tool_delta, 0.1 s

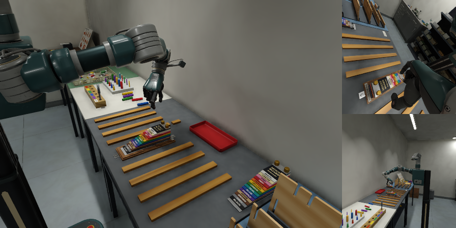R -60 408 843, 0 100 0, -33 0 -94, 40, tips 15 9 115, 15 84 116, 6 44 74, -10 40 66, -22 39 59. Base. Camera 598, 0 47 88, 100 0 0

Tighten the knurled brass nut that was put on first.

R482500488500500481499t500500500i500500500m499500500r500500500l500500500 B500500500
